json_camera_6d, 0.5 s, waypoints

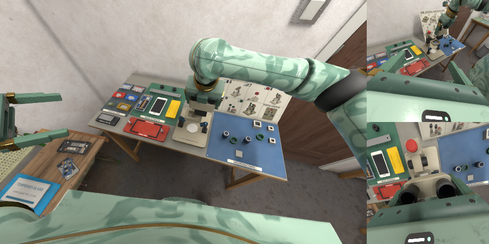R 74 -74 472, 8 33 94, 96 21 -15, 98. L -305 -20 297, 76 -22 61, 53 75 -40, 110. Base. Camera 1330, 0 -57 -82
{"right": {"position": [0.074, -0.074, 0.472], "rotation": [0.252, -0.919, 0.302, 0.965, 0.215, -0.152], "gripper": 0.098}, "left": {"position": [-0.305, -0.020, 0.297], "rotation": [0.372, -0.626, -0.685, 0.531, 0.749, -0.396], "gripper": 0.110}, "base": [0.000, 0.000, 0.000]}

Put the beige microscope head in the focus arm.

{"right": {"position": [0.048, -0.080, 0.486], "rotation": [0.257, -0.920, 0.297, 0.964, 0.222, -0.149], "gripper": 0.088}, "left": {"position": [-0.305, -0.020, 0.297], "rotation": [0.371, -0.626, -0.686, 0.531, 0.749, -0.396], "gripper": 0.110}, "base": [0.000, 0.000, 0.000]}
